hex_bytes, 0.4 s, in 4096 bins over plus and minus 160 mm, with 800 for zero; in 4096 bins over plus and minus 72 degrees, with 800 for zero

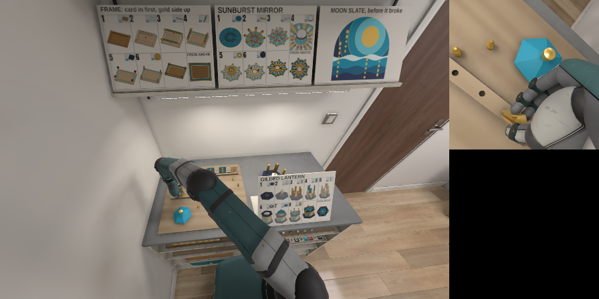R -266 780 500, 3 84 54, 10 53 -84, 12, tips 16 33 124, 23 58 125, 6 61 125. Base. Camera 1706, 0 68 74, 100 0 0

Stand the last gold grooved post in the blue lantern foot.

8027F4795800800800FFF7FF80C7F87FD7F0803800800800800800800
